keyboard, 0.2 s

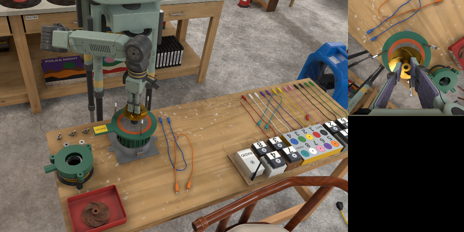R -42 785 863, 0 100 0, -27 0 -96, 20. Base. Camera 998, 9 69 72, 99 -13 0

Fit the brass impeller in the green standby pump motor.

> f9 s1 x6
